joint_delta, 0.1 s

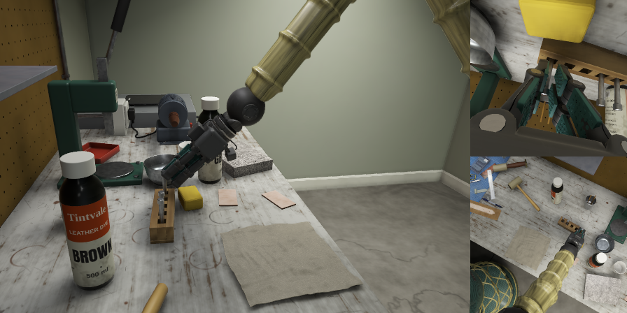R joints 149 10 9 116 -30 9 6, 811 -139 87, 65 29 -70, -40 92 0, 12. Torso joints 492. Camera 497 531 432, 22 -90 -38, -97 -26 3

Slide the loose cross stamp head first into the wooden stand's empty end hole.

R495497498500502507499488
